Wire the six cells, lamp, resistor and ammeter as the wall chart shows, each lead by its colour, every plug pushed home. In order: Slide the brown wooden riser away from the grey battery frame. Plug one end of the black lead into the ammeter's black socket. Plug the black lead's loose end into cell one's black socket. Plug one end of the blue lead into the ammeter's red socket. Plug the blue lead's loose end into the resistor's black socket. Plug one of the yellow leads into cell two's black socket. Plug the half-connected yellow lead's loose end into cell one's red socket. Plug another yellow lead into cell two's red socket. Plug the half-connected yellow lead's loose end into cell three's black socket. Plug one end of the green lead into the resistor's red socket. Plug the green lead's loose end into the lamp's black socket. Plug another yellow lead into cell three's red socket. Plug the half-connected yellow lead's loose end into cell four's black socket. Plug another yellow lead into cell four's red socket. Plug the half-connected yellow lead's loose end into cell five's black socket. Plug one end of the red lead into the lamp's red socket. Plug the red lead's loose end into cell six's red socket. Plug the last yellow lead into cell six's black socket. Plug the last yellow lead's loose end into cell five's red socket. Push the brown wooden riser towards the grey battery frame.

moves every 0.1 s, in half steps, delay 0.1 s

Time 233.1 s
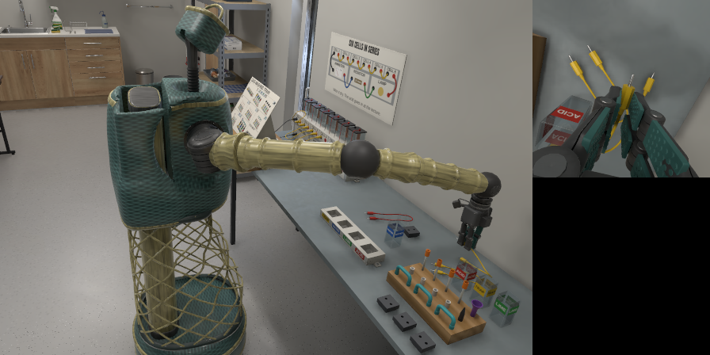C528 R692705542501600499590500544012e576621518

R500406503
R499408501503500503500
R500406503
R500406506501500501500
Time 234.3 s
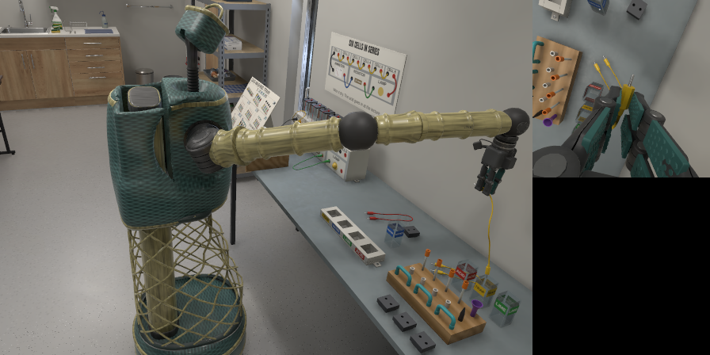C528 R692652543498600504590500544012e574603525

hold
hold
hold
hold
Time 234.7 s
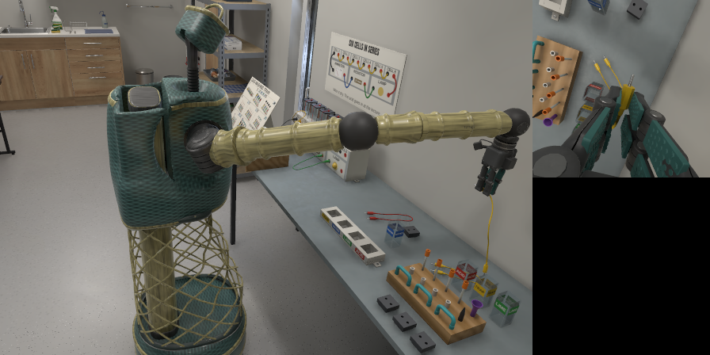C528 R692652543497600504590501544012e574603525

hold
hold
hold
hold
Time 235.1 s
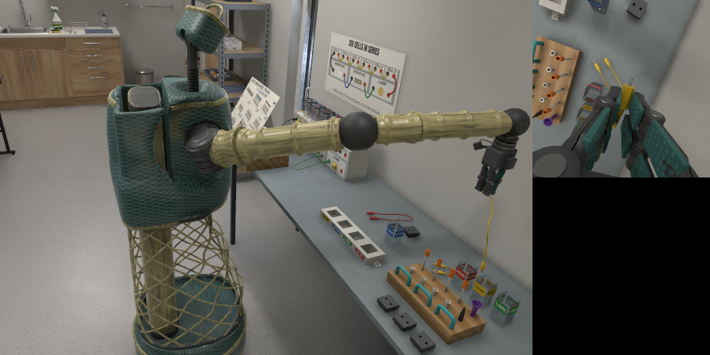C528 R692652543497600504590501544012e574603525

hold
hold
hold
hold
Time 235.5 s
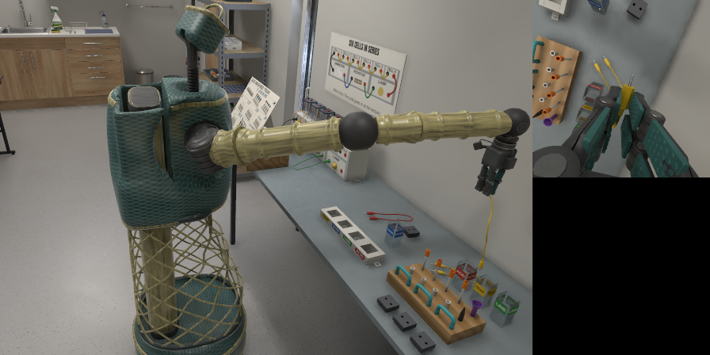C528 R692652543497600504590501544012e574603525

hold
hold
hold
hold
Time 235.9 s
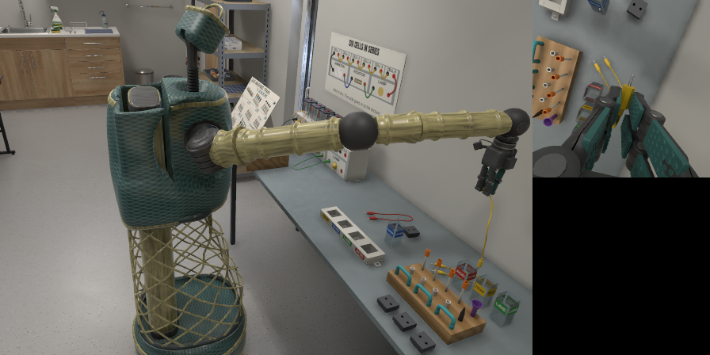C528 R692652543497600504590501544012e574603525

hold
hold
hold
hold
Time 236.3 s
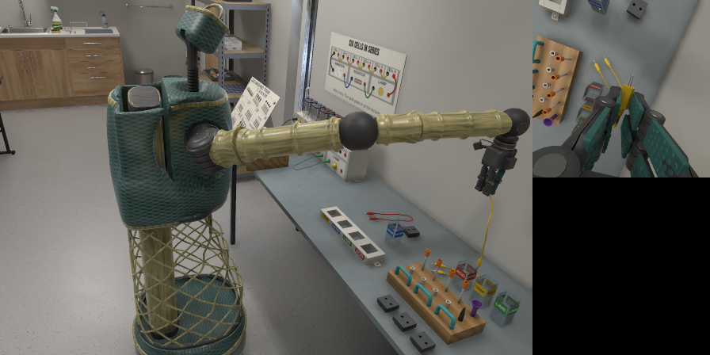C528 R692652543497600504590501544012e574603525

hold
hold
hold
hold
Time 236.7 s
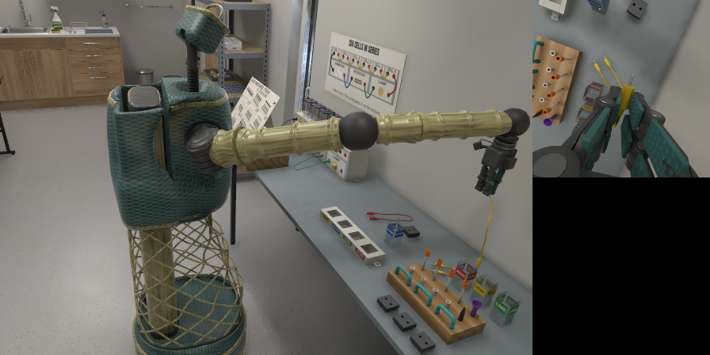C528 R692652543497600504590501544012e574603525

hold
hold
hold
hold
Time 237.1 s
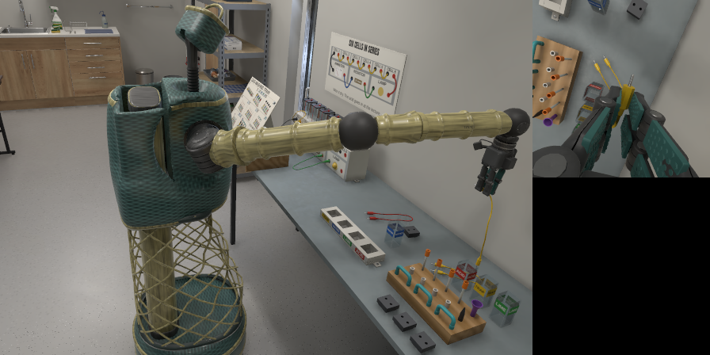C528 R692652543497600504590501544012e574603525

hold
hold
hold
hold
Re501508496
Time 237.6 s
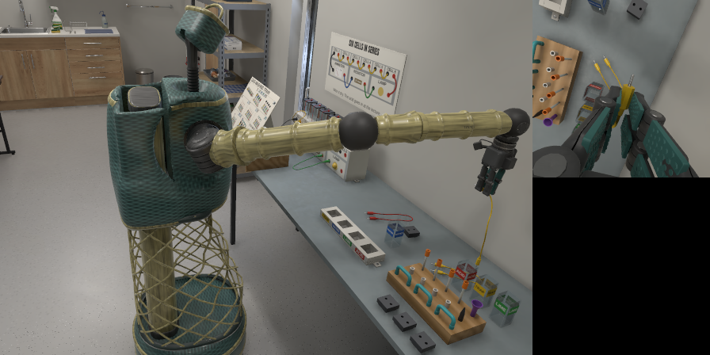C528 R692652543497600504590501544012e574603525

Re502516491
Re504522490
R499496501e504522490
Re504518493
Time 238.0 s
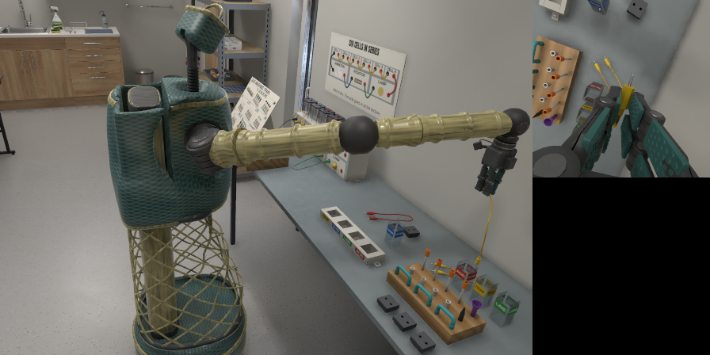C528 R692652543497600504590501544012e575606523

hold
hold
R493480510
R484460526500502500500
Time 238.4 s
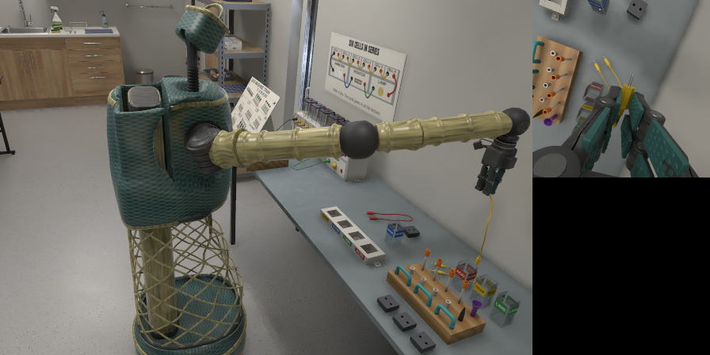C528 R692652543497600504590501544012e575609522

R464454557
R445460588499504499500e473468470
R433472607499504499500e473472467
R428484618500504500500e478474477
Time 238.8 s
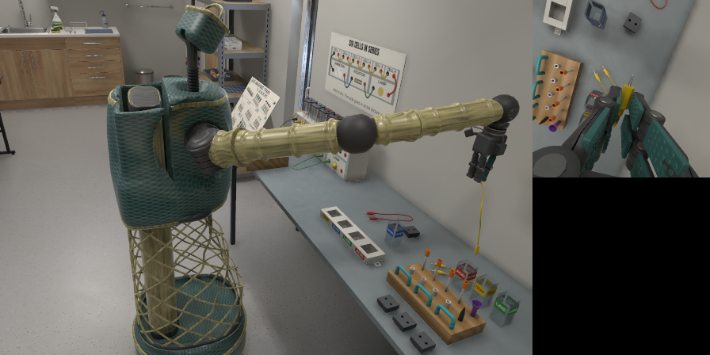C528 R685644554498600503591500542012e571602519

R426492620501504501500e484476488
R425496621501504501500e489478498
R425498621500504500500e495482506
R424498623499504501500e498478517
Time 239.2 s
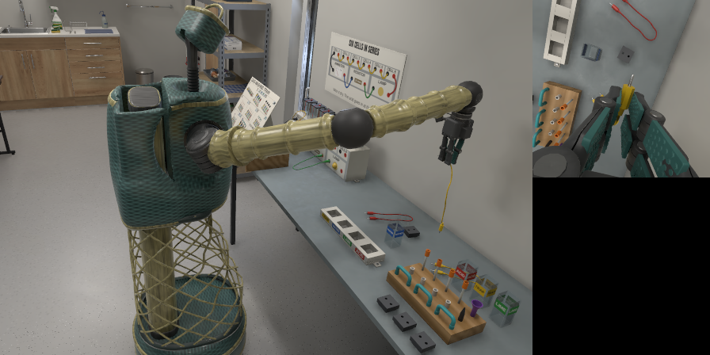C528 R669642580499600503592500539012e567597515

R426498622499504501500e503476527
R427498625500504500500e504474534
R425498624500504500500e508476539
R424498623e509476546
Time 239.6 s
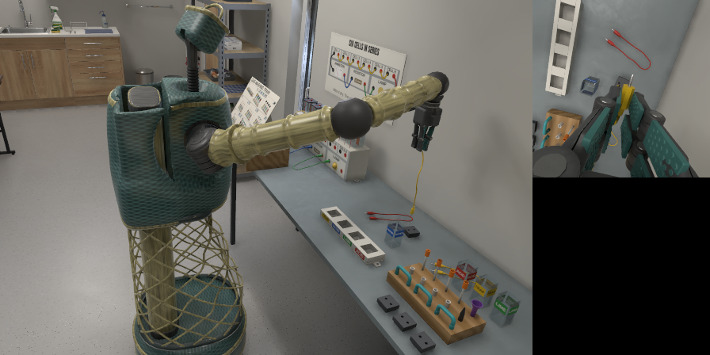C528 R653642606500600501593500536012e567591520

R425498624501504501500e510474555
R426500622499504501500e510474560
R426498622499504501500e510474566
R426498622500504500500e509474570
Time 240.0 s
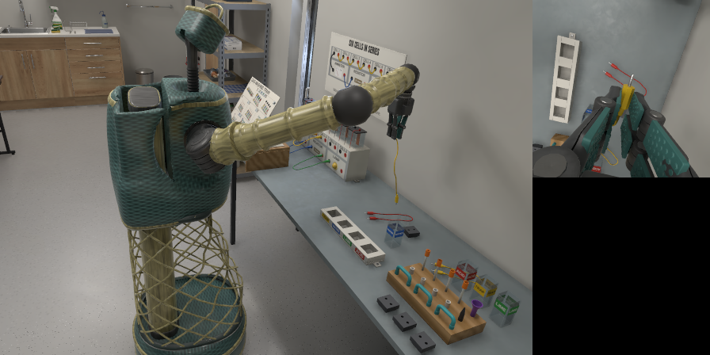C528 R636642632500600500594500534012e569585532

R425498621500504500500e506474576
R426498620500504500500e507476582
R426500620500504500500e505478586
R426500620500504500500e503478592
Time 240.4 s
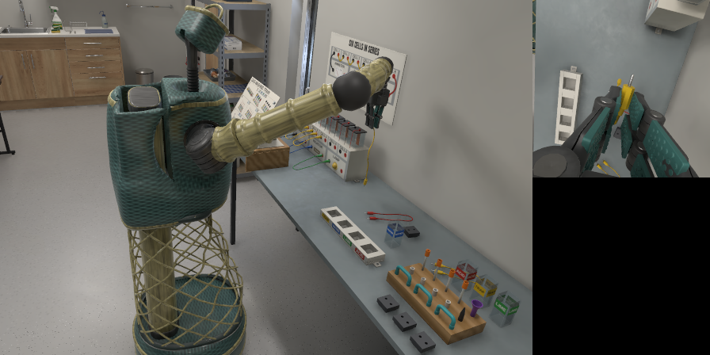C528 R620642659501600499595500531012e570579549

R426500620500504500500e499480596
R428502618500504500500e496482599
R430508615500504500500e493488599
R434512608500504500500e492494595
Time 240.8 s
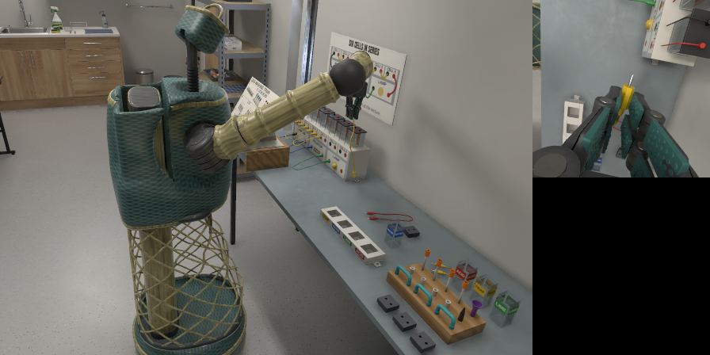C528 R604642685501600498596500528012e570575570

R450520582500504500500e494500575
R467528554e499506548
R482546529500502500500e506514529
R491560516e511520521
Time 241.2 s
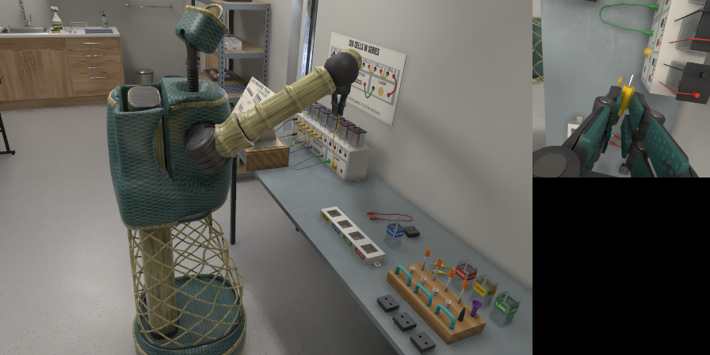C528 R592647704501600497597500525012e569574587

R495566514e514526518
R495564517500502500500e511524521
R492558520500508500500e507520525
R489552527500518500500e503516532
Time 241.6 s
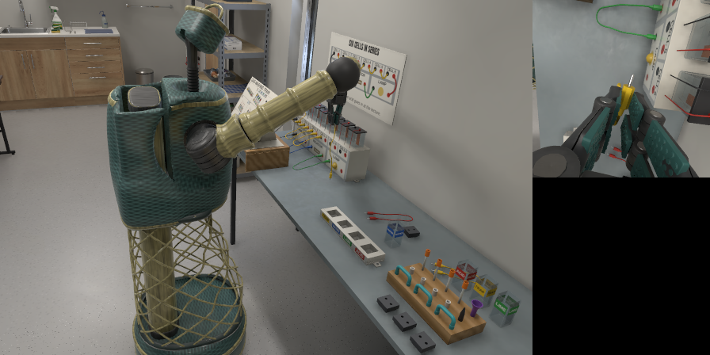C528 R590661708501600497597500524012e571579593

R485540540500536500500e495508547
R480530555500550500500e486500560
R473528562500558500500e479498568
R472526564501562499500e476498570
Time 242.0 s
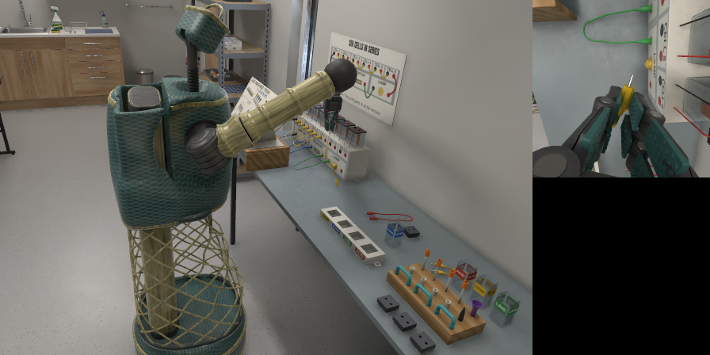C528 R587671717500600496600500498012e570581603

R473526562500562500500e475500569
R476528562500562500500e473502568
R476536565500562500500e474508571
R476542562501562499500e473512568
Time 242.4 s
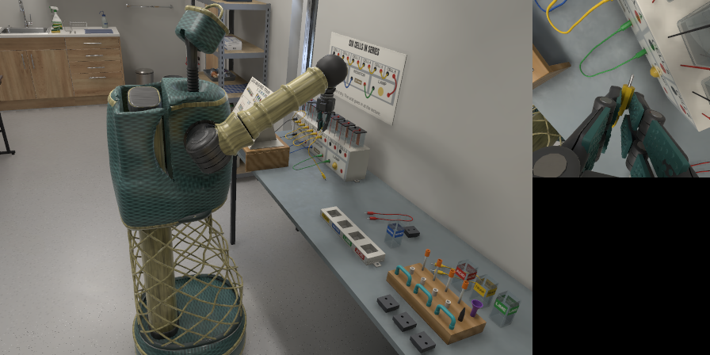C528 R582677731498600497588500452012e564582619

R480552558501564499500e475516566
R484558553501562499500e476522565
R489560544501552499500e481526556
R496560534501538499500
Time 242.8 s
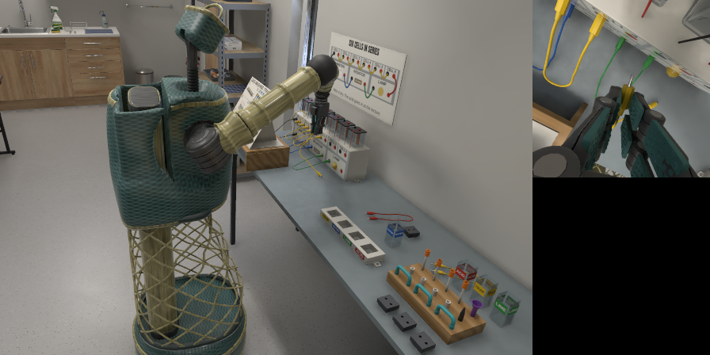C528 R577688744498600498555499417012e558586634

R505552524501522499500
R509546511500510500500
R507526504
hold
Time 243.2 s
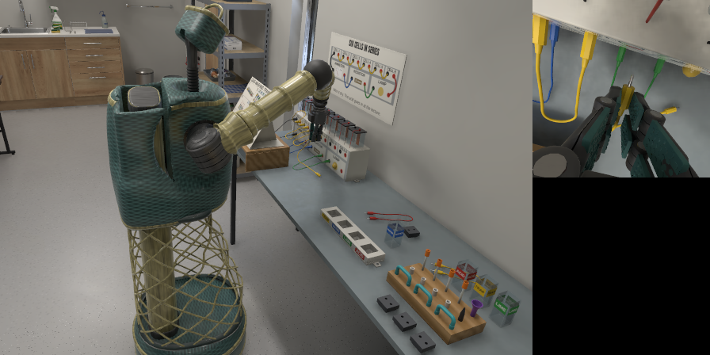C528 R578700749498600498538499408012e557592642

hold
hold
hold
R500502500
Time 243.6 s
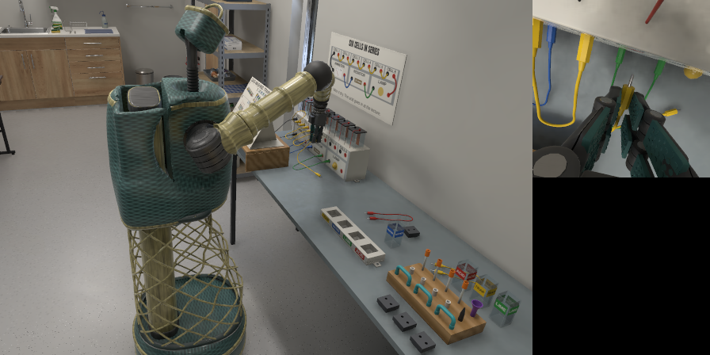C528 R578701750498600499538499408012e557593643

R500502500
R503504497
hold
R500500500
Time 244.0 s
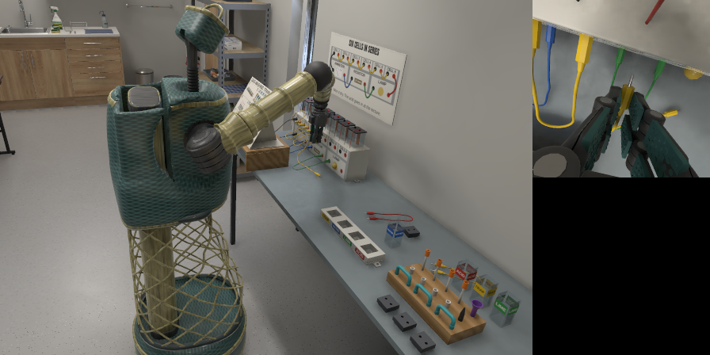C528 R578702749498600498538499408012e557593643

hold
hold
R505500510
R512502519503500500500
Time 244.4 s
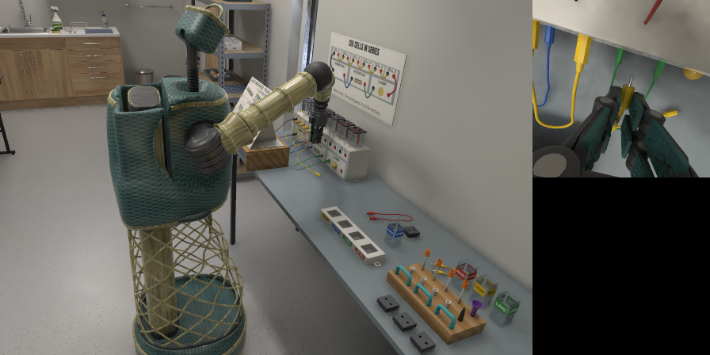C528 R578702749498600498538499408012e557593643

R515504519
R513502512
R513498506
R512498505
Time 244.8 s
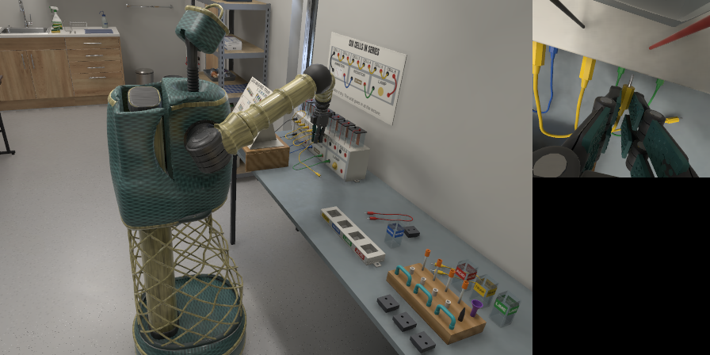C528 R581702753498600500538500408012e557597645

R513500506e506514503
R512500505
R512500505
hold
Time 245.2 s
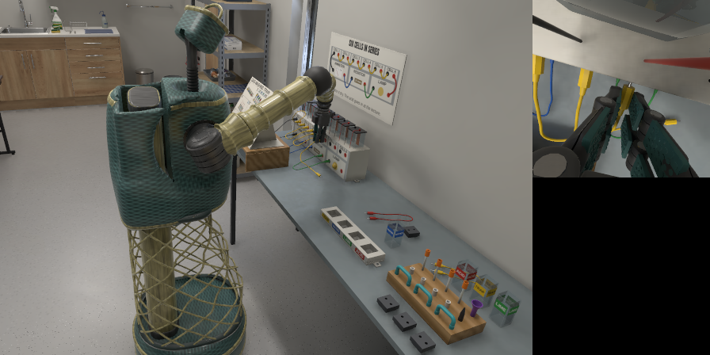C528 R583702754498600499538500407012e558599646

R501500501500500500500
hold
hold
R507500504
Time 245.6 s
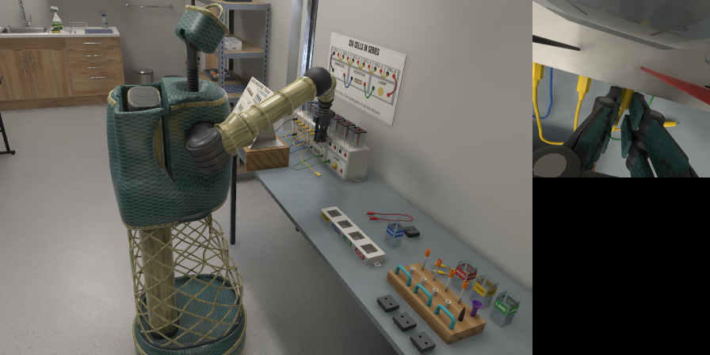C528 R584702754498600499537500407012e558599646

R515500508
R519500509
R520500510
R517502508504500493500
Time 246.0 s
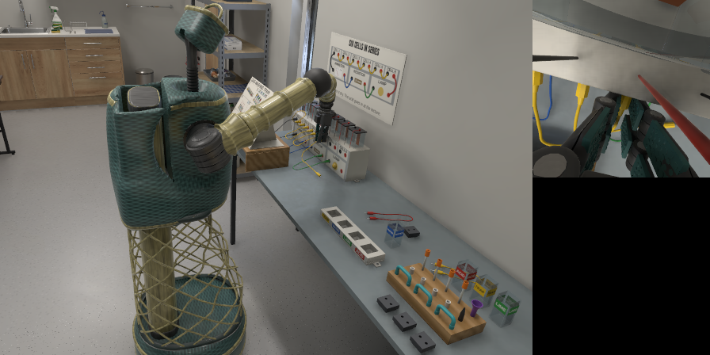C528 R586702755497600499537500407012e558601647

R515502508507500490500
R510500504504500496500
R506498503501500501500
R504498501
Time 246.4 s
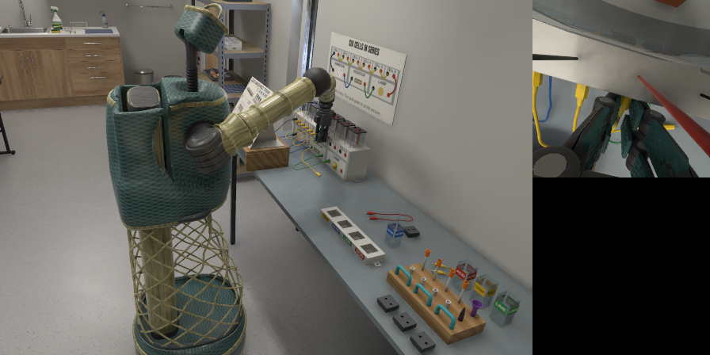C528 R586702755499600500537500407012e558600647

R504500501500500500500
hold
hold
R501500501
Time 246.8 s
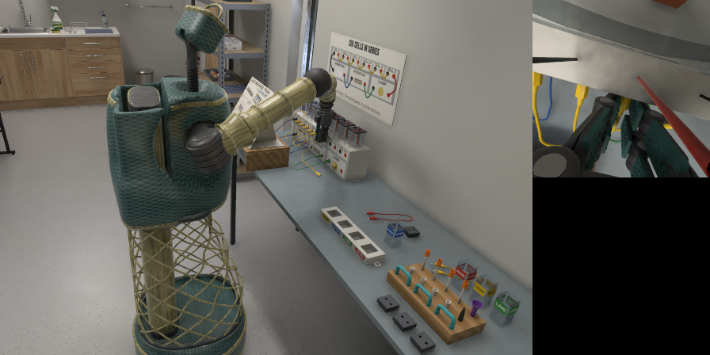C528 R586702755497600500538500407012e558600647

R500500503501500499516
hold
R499500501500500500500
hold
R499496499
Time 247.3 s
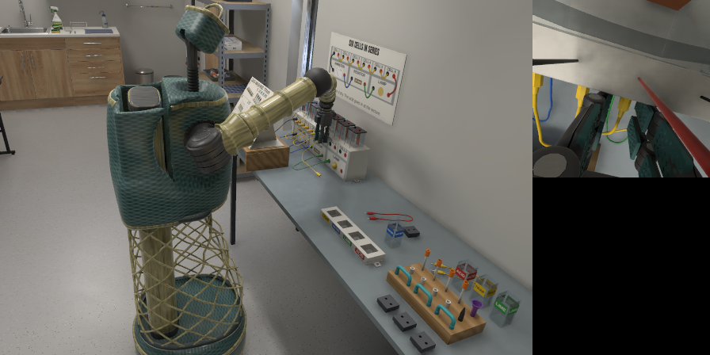C528 R586702755498600500538501407028e558600647

R496478496500502500500
R492462490500504500504e497472486
R492462482499512499500e499468477
R493476469499520499500e500464473
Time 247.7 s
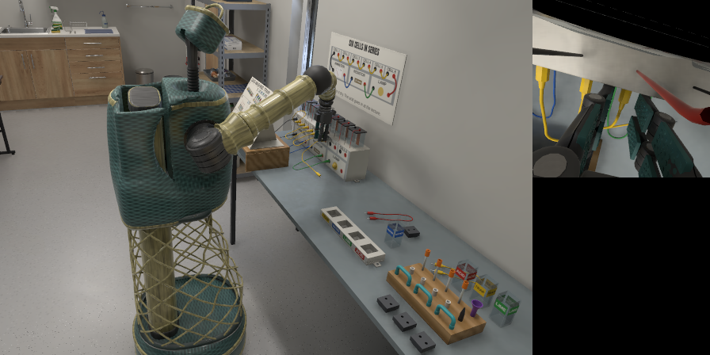C528 R585698754498600500536501407030e557597645

R494488454501532499500
R492496441501544499500
R491498432500550500500
R491502430499554499500
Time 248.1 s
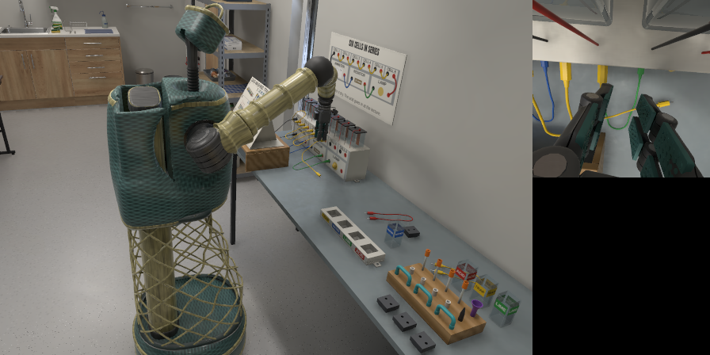C528 R584695744500600501513501401032e556586638

R493508431499556499500e483448468
R493514434499556499500e483458474
R494522438499558499500e480462487
R496528445497558500500
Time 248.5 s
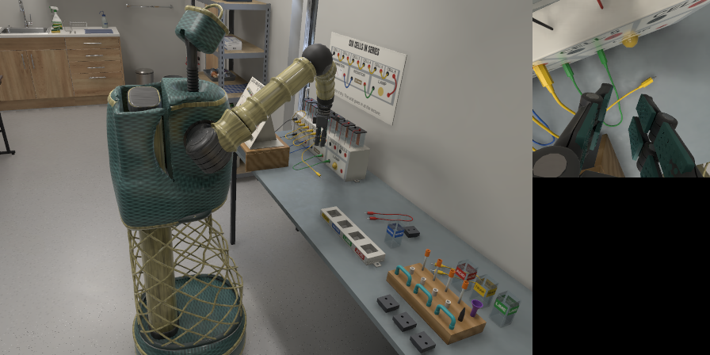C528 R582697729501600501470501404032e553574631

R495542458497556500500
R497556470497554497500
R498568479496548499500e483514539
R497570486497540500500e493526537
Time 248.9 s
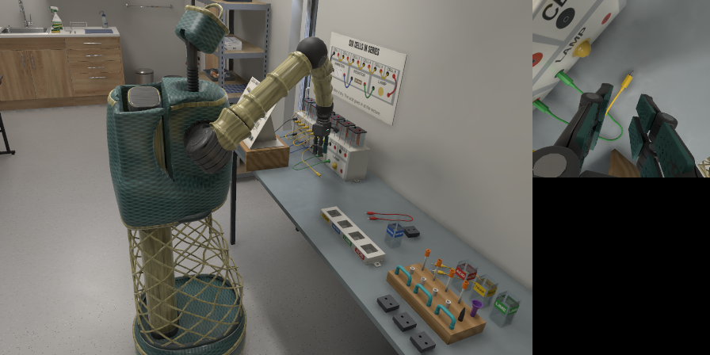C528 R581706719503600499433501426032e547570634

R498562490499526499500e500528530
R498546496499512499500e511526515
R499524499500504500500e513518504
Re506506500
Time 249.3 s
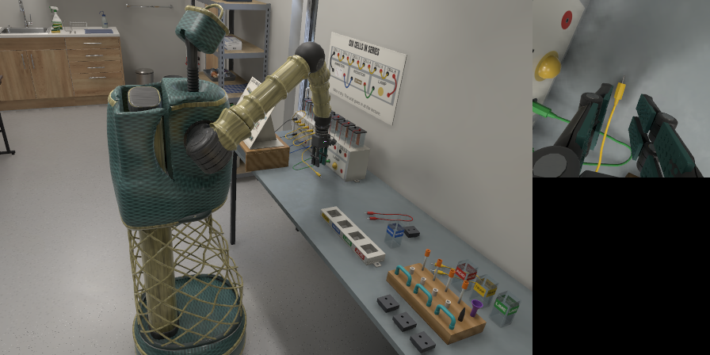C528 R581719717502600497419500442032e548576640

hold
R499498501
hold
hold
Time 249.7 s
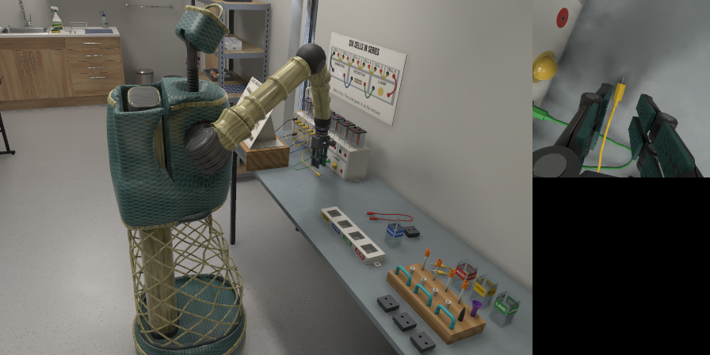C528 R581720717502600497418500442032e548577640

hold
R500498500
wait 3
R497510503506502503500
R496522507510502507500
